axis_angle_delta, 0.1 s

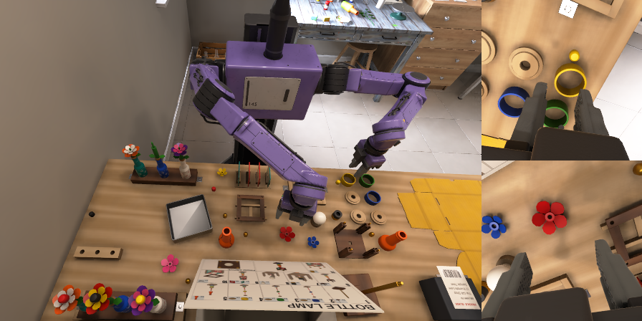R 550 53 125, 0 0 -100, -29 -96 0, 67. L 364 326 130, 0 0 -100, -99 -15 0, 31. Base. Camera 833 -150 833, -58 5 -81, 1 100 5

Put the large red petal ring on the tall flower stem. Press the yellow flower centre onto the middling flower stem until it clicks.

right position: 0.0 -0.1 -0.1; rotation: 0.98 0.17 -0.10 0.1
left position: 0.1 -0.1 0.0; rotation: 0.76 0.65 0.05 0.1
base: -0.6 0.0 2.1
